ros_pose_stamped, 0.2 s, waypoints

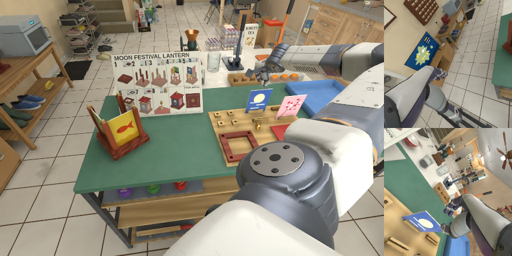R 274 -857 192, -13 -38 -92, 75 -65 16, 26, tips 15 26 125, 24 67 125, 6 67 125, -10 40 66, -21 39 59. L 594 52 274, 0 0 -100, -100 0 0, 96, tips 15 12 123, 21 -106 124, 4 -106 125, -13 -107 122, -28 -104 102. Base. Head -54 44. Camera 98 -67 621, 42 -58 -70, -81 -58 0
right_pose: {position: {x: 0.2745, y: -0.8568, z: 0.1920}, orientation: {x: 0.897, y: 0.393, z: -0.139, w: 0.149}}
right_gripper: {position: 0.0262}
right_thumb: {thumb_x: 0.0150, thumb_y: 0.0262, thumb_z: 0.1246}
right_index: {index_x: 0.0239, index_y: 0.0675, index_z: 0.1251}
right_middle: {middle_x: 0.0064, middle_y: 0.0674, middle_z: 0.1255}
right_ring: {ring_x: -0.0098, ring_y: 0.0399, ring_z: 0.0661}
right_little: {little_x: -0.0211, little_y: 0.0394, little_z: 0.0591}
left_pose: {position: {x: 0.5939, y: 0.0519, z: 0.2736}, orientation: {x: 0.708, y: -0.707, z: 0.000, w: 0.000}}
left_gripper: {position: 0.0960}
left_thumb: {thumb_x: 0.0150, thumb_y: 0.0120, thumb_z: 0.1231}
left_index: {index_x: 0.0211, index_y: -0.1056, index_z: 0.1242}
left_middle: {middle_x: 0.0040, middle_y: -0.1062, middle_z: 0.1253}
left_ring: {ring_x: -0.0126, ring_y: -0.1069, ring_z: 0.1215}
left_little: {little_x: -0.0281, little_y: -0.1044, little_z: 0.1022}
base: {forward: 0.0000, left: 0.0000, turn_left: 0.000}
head: {pan: -0.947, tilt: 0.768}

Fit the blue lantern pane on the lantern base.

right_pose: {position: {x: 0.2698, y: -0.8630, z: 0.1750}, orientation: {x: 0.901, y: 0.382, z: -0.145, w: 0.147}}
right_gripper: {position: 0.0260}
right_thumb: {thumb_x: 0.0151, thumb_y: 0.0261, thumb_z: 0.1245}
right_middle: {middle_x: 0.0064, middle_y: 0.0675, middle_z: 0.1255}
right_ring: {ring_x: -0.0099, ring_y: 0.0398, ring_z: 0.0660}
right_little: {little_x: -0.0208, little_y: 0.0394, little_z: 0.0592}
left_pose: {position: {x: 0.5938, y: 0.0522, z: 0.2737}, orientation: {x: 0.708, y: -0.707, z: 0.000, w: 0.000}}
base: {forward: -0.0001, left: -0.0001, turn_left: 0.001}
head: {pan: -0.943, tilt: 0.766}
